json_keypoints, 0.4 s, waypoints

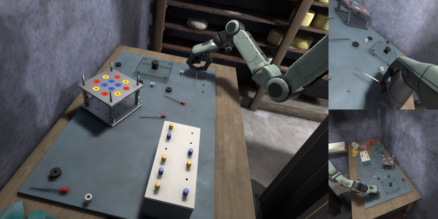R 484 -344 926, 0 0 -100, 100 -4 0, 1, tips 22 41 128, 25 68 131, 8 53 78, -14 51 69. Base. Camera 547 664 1493, 5 -75 -66, -98 -17 12
{"arm": {"points": [484.4, -344.7, 1046.3, 473.9, -343.9, 926.3, 494.5, -344.8, 926.3], "thumb": [22.5, 40.8, 128.3], "index": [24.8, 67.7, 130.5], "middle": [8.2, 53.4, 77.9], "ring": [-13.7, 50.5, 69.1]}, "base": [0.0, 0.0, 0.000]}

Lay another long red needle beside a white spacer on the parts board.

{"arm": {"points": [485.1, -343.8, 1050.7, 475.0, -339.4, 930.7, 495.1, -346.6, 930.7], "thumb": [23.3, 44.2, 126.5], "index": [25.4, 64.4, 128.8], "middle": [8.2, 52.7, 78.5], "ring": [-13.6, 50.2, 69.5]}}
